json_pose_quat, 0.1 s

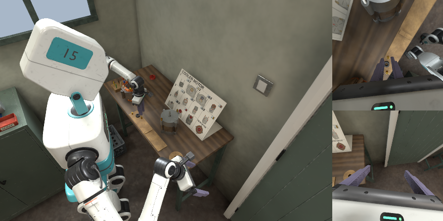R 490 -297 1021, 61 3 -79, 4 -100 0, 128. L 344 316 863, 0 0 -100, -57 -82 -1, 24. Camera 243 -632 1891, 19 65 -73, 96 -28 0
{"right": {"position": [0.490, -0.297, 1.021], "rotation": [0.007, -0.947, -0.022, -0.321], "gripper": 0.128}, "left": {"position": [0.344, 0.316, 0.863], "rotation": [0.003, -0.955, 0.296, -0.001], "gripper": 0.024}}

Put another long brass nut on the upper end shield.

{"left": {"position": [0.338, 0.318, 0.837], "rotation": [0.003, -0.976, 0.216, -0.001]}}
